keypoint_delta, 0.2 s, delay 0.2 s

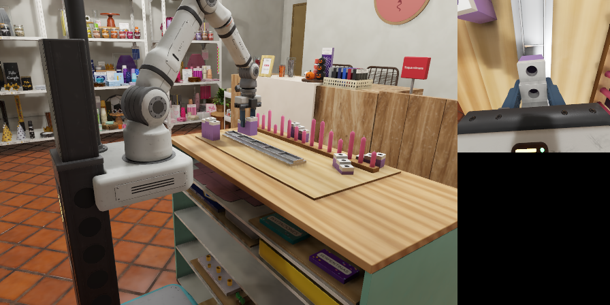R 84 311 1362, 0 100 -1, 83 0 55, 40. Base. Camera 409, 0 31 95, 100 -1 0

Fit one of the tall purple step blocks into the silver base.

R493514513507501508493501493 B500500500
